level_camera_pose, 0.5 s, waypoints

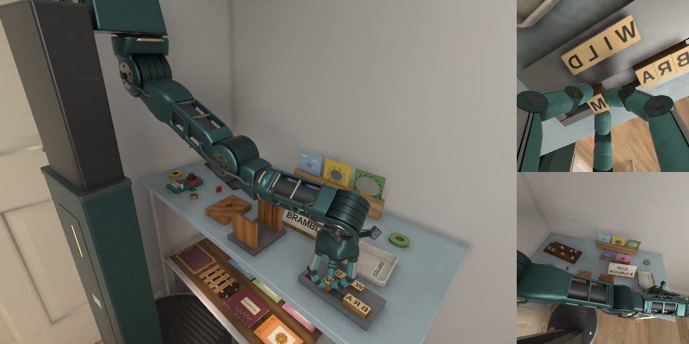R 176 492 467, 0 100 0, -27 0 -96, 17, tips 0 -20 152, 9 5 152, -18 10 152. Camera 538, 1 42 91, 100 -2 0
R544623367500600500473500404017t500500500i500500500m500500500

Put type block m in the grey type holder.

R544626367500600500471500404003t500504498i498499499m505499498
